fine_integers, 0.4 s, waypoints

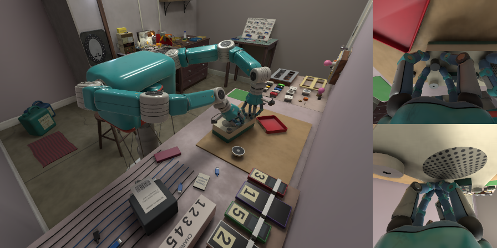R 558 139 83, 48 46 -75, -11 88 47, 3, tips 0 -7 122, 8 0 123, 0 9 123, -9 0 123. L 580 238 81, 1 0 -100, 46 -89 0, 33, tips 0 23 123, 23 0 123, 0 -23 123, -23 0 123. Base. Camera 734 -572 598, -46 65 -60, 83 56 -2
55752,13932,8318,290,25392,6741,305,0,-733,12217,750,0,12256,0,912,12339,-936,0,12274,57974,23833,8127,30480,7493,77,3260,0,2337,12302,2257,0,12275,0,-2262,12287,-2264,0,12280,0,0,0

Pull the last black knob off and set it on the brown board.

55701,13991,7363,300,25468,6695,616,0,-1045,12388,948,0,12355,0,919,12267,-914,0,12265,57950,23792,8496,30476,7472,38,875,0,1137,12302,1157,0,12275,0,-1047,12309,-1040,0,12305,-1,0,0
